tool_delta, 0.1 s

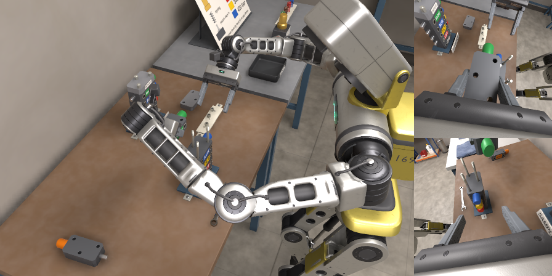R 22 817 996, -32 62 -72, -91 0 41, 79. L -100 763 822, 26 74 61, 92 1 -40, 56. Base. Camera 1856, 0 69 72, 100 0 0

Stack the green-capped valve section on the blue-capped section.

R500499499500500500500 L515523512499500499486 B500500500
